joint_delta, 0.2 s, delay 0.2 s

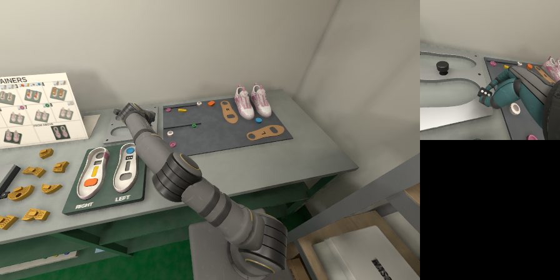R joints -57 54 -42 56 3 47 83, 618 319 887, 25 31 -92, 79 -61 0, 8, tips 13 25 105, 13 54 105, 5 37 56. Torso joints 420. Base. Head -12 48. Camera 17 143 1391, 65 -14 -74, -21 -98 0

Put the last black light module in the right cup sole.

R436475570498495462410492t500504499i500496499m500500500 B500500500
